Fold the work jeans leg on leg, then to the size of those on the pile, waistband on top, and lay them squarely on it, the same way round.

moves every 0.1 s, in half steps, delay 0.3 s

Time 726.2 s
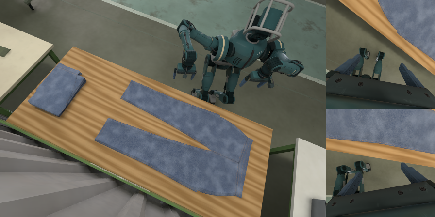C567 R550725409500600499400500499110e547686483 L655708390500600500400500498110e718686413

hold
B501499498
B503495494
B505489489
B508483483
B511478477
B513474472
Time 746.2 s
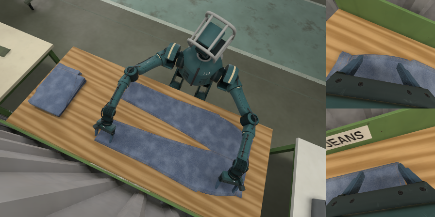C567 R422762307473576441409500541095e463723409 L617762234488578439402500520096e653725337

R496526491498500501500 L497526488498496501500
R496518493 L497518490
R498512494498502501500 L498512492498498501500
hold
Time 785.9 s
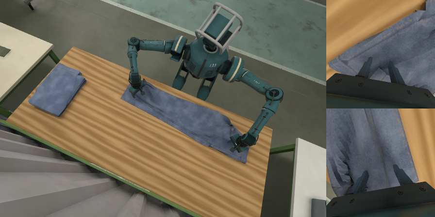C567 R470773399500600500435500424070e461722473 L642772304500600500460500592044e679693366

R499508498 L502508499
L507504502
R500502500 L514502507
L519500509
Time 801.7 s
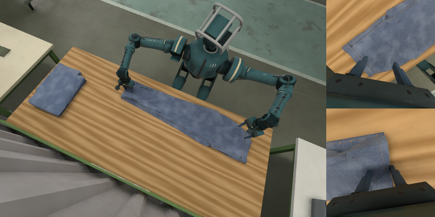C567 R453776408509600496408510538052e462723484 L646736320487599496470500595070e696685384

R507502496
R507502496497500495493
R509502496
R508502498498500494493
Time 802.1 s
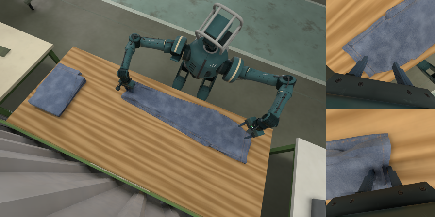C567 R454776407511599495408512538039e462723484 L646736320487599496470500595070e696685384

R507502496498500492500
R507502496498500492493
R507502496497500495500
R508502498497500495492
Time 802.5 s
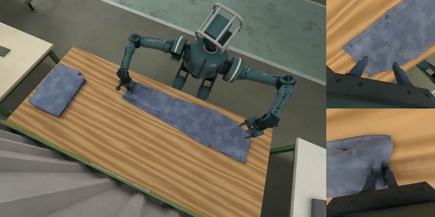C567 R456776407515599494409516538027e462723484 L646736320487599496470500595070e696685384

R508502498
R507500496499500498491
R507500496
hold
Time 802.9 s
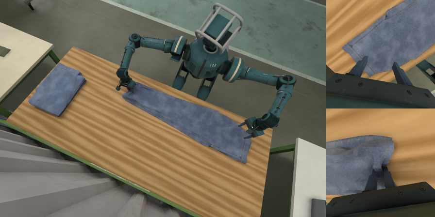C567 R457776406519598492410521537018e462723484 L646736320487599496470500595070e696685384

R502504499
R502504499500500500494
hold
R500506500502498499494
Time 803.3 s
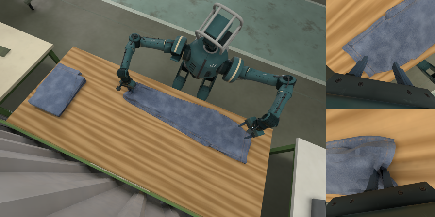C567 R458776406519598492410521537013e462723484 L646736320487599496470500595070e696685384

R500506500502498499494
R500506500500500500494
hold
hold
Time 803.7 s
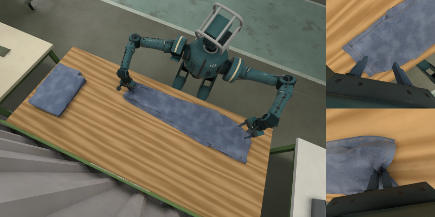C567 R458776405519598492409521537011e462723484 L646736320487599496470500595070e696685384

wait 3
R506496498502500501500
R511486495503500503500
R516476492501500504500
R520468491501500504500e498488492 Le498500501
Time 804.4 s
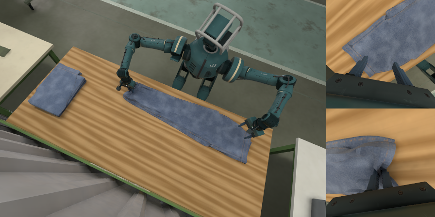C567 R459776405519598492410521537011e462723484 L646736320487599496470500595070e696685384

R522464490502500506500
R526462487502500506500
R529460486503500505500
R531456486503500505500
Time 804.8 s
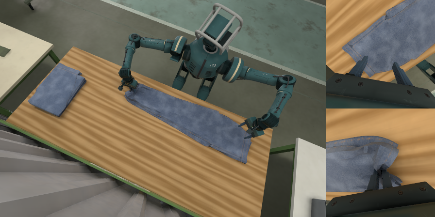C567 R462770404516598493409518537011e461722482 L646736320487599496470500595070e696685384

R535454485504500507500
R537452484502500508500
R541452481503500510500
R542450481505500511500
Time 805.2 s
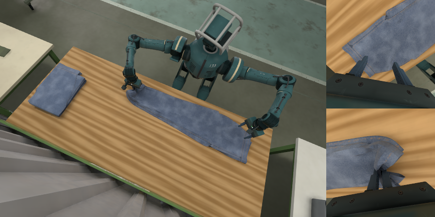C567 R469761401511599495408512538010e461720478 L646736320487599496470500595070e696685384

R544448480505500511500
R546448480505498511500
R548452479505500511500e509470446
R550456479505500511500e513458447
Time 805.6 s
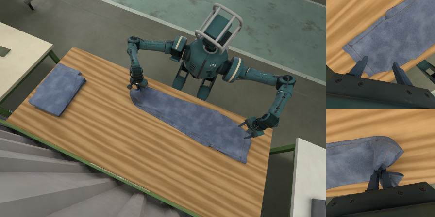C567 R477751397504600498408504538010e461717470 L646736320487599496470500595070e696685384

R550460479505500513500e518448450
R550466479505500513500e523442453
R550472477505500513500e527440454
R548476477506500515500e533436454
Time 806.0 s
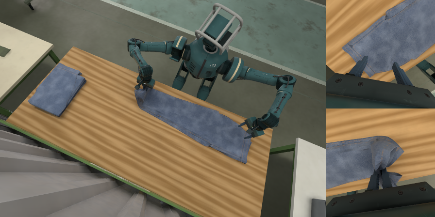C567 R488741393495600502408495538010e463710459 L646736320487599496470500595070e696685384

R548478479506500515500e538438455
R546480480506500515500e540444456
R544484480505500513500e541450460
R543488483505500513500e544452464
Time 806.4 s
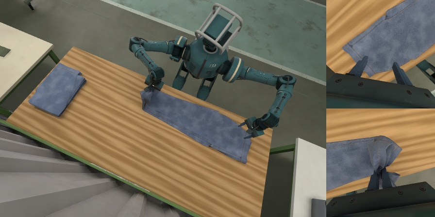C567 R500734388483598507409481537009e471694446 L646736320487599496470500595070e696686384

R539490484503500512500e544454470
R535490485503500510500e543458474
R529492486502500508500e538466478
R524496490502500508500e532476479
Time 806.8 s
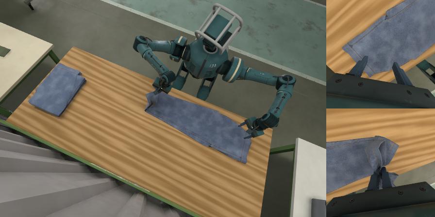C567 R508732384474596511411472536009e478686440 L646736320487599496470500595070e696686384

R515498494e520486489
hold
hold
hold
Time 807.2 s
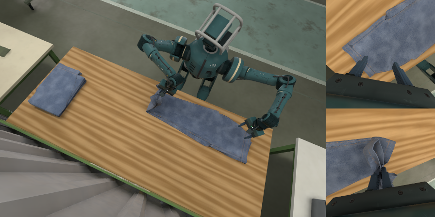C567 R514731381468594512413466536009e486679435 L646736320487599496470500595070e696685384

hold
hold
hold
hold
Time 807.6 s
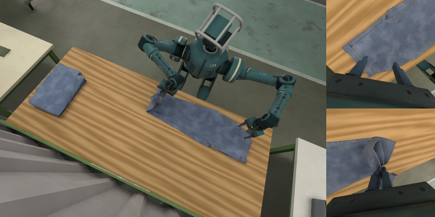C567 R514731381468594512413466536009e487678435 L646736320487599496470500595070e696686384

hold
hold
hold
hold
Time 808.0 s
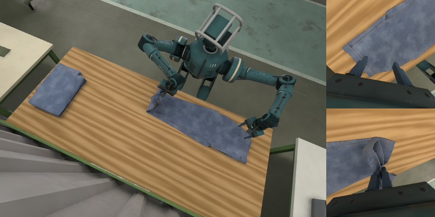C567 R514731381468594512413466536009e487678435 L646736320487599496470500595070e696686384

hold
hold
hold
hold
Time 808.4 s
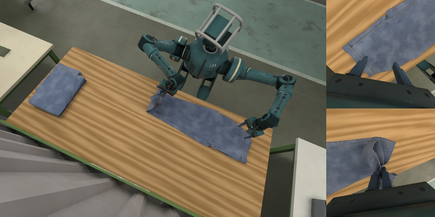C567 R514731381469594512413466536009e487678435 L646736320487599496470500595070e696686384

hold
hold
hold
hold
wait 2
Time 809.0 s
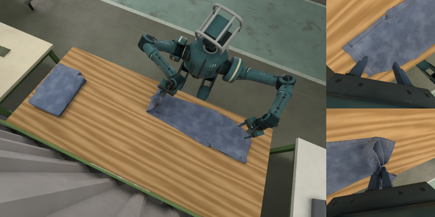C567 R514731381469594512413466536009e487678435 L646736320487599496470500595070e696686384

R502500499
R508504498503500503500
R517508494503500505500e523486484
R524510490504500507500e535476483
R526512489503500510500e538482478
R530516488503498512500e537494470 L500500500
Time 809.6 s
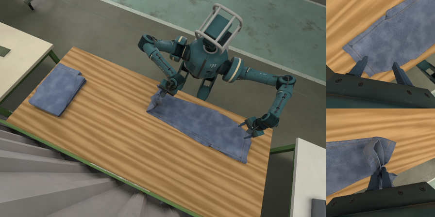C567 R515731381468594513413465536009e487678434 L646736320487599496470500595070e696686384

R534520487505500511500e540500463
R538522486505500511500e545500459
R542524485505500513500
R543526483506500515500
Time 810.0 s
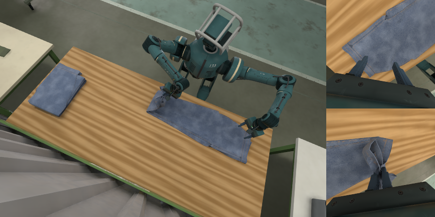C567 R520734379461591515416459535009e495675428 L646736320487599496470500595070e696686384

R543528483506500515500
R543530483506498515500
R543532483504498515500
R543532483504500514500
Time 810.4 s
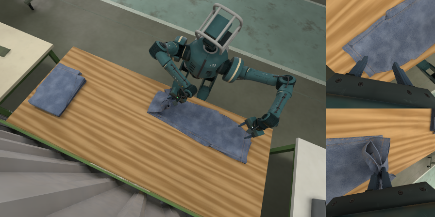C567 R530740375452585520421448533009e509677417 L646736320487599496470500595070e696685384

R543532483505500513500
R541534483505500513500
R541536483504500514500
R538534486503500512500e561532474
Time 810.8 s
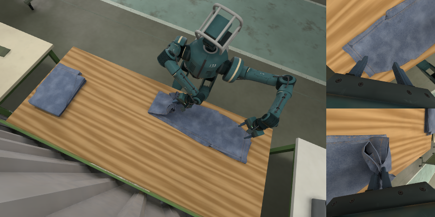C567 R538746372444580523426439530009e518681410 L646736320487599496470500595070e696685384

R536534486505500511500e558532478
R534532487504500509500
R530530488503498510500
R526528489503498510500
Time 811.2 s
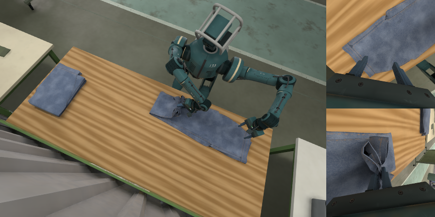C567 R547753368437573526433432528009e531688403 L646736320487599496470500595070e696685384

R522526490504500507500
R518522491503500505500
R515516494502500506500e521530492
R510510497e509524494
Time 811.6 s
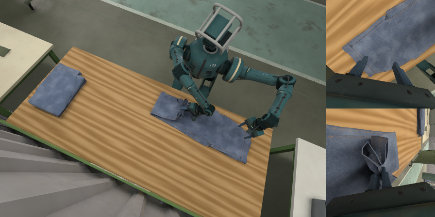C567 R553760366431567528438426526009e541696399 L646736320487599496470500595070e696685384

Re501508498
hold
hold
hold
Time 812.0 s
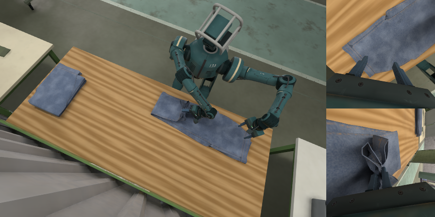C567 R557764364429564529441423525009e546702398 L646736320487599496470500595070e696685384

hold
hold
hold
hold
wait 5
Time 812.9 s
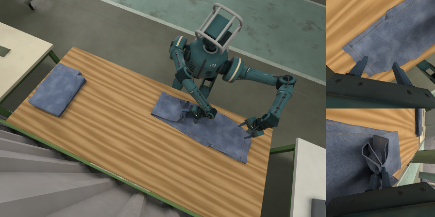C567 R557764364429564529441424525009e546702398 L646736320487599496470500595070e696685384

hold
R503502497499500496500
R507504496498500492500
R509506496497500490500
R512506497496500491500
R510506497496500493500
R509506496496500493515
R507502496498500492504
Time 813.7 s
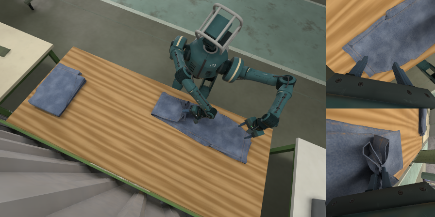C567 R558765364432568528437427526009e545702398 L646736320487599496470500595070e696685384

R507498496498500492511
R508496498496500493500
R508496498496500493524
R507494496498500494500
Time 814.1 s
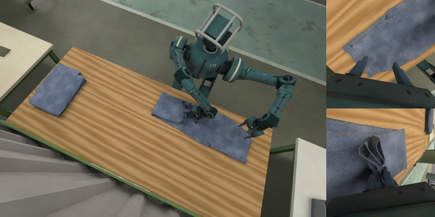C567 R560766363436572526433431528013e544701397 L646736320487599496470500595070e696685384

R507494496498500494519
R508496498497500495500
R508496498496500493506
R513492495497500490500
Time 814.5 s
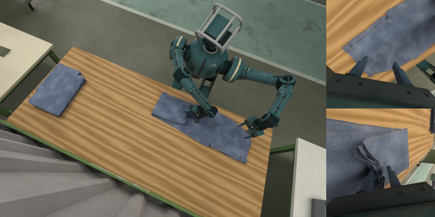C567 R561765362440576525430435529037e542700398 L646736320487599496470500595070e696685384

R518488491497500488500
R522486490495500487500
R523486492495500487505
R521484492494500485500
